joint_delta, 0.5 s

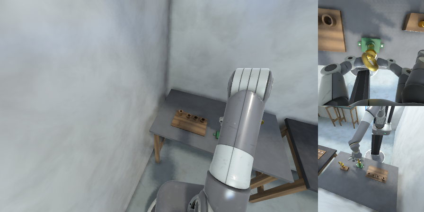R joints 8 46 -25 94 11 54 45, 592 -258 141, 0 0 -100, -22 -97 0, 28, tips 0 -27 157, 30 124 157, 0 24 160, -30 124 158. Torso joints 837. Base. Camera 19 167 907, 68 9 -73, 13 -99 0

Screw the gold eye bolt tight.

R426531392501596538838499t500501500i500500500m500500500r500501499 B500500500
